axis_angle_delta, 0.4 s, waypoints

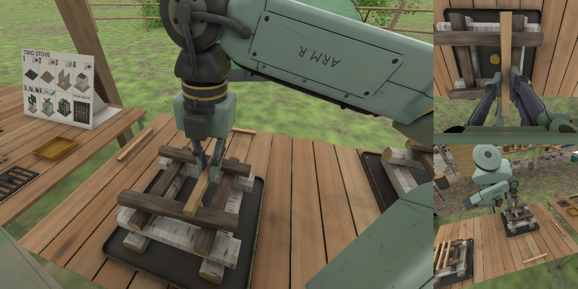R 438 178 197, 0 0 -100, 20 -98 0, 15. Base. Camera 230 42 459, 67 38 -64, 49 -87 0

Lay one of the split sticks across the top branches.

position: -0.1 0.0 -2.4; gripper: 0.0
base: 0.0 0.0 0.0
